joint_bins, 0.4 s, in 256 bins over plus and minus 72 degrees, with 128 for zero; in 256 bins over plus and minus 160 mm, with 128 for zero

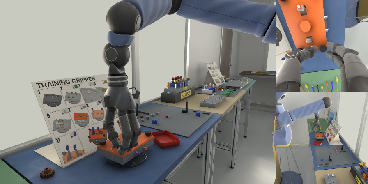R joints 110 -5 -106 106 -66 16 33, 546 255 83, -3 1 -100, -98 19 3, 24, tips 0 -24 177, 15 22 178, -15 23 178. Torso joints 663. Base. Camera 185 646 342, 59 -79 -19, -80 -60 -1

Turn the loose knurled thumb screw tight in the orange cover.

136 124 121 127 136 134 55 40 128 128 128 128 128 128 128 128 128 128 128 128 128
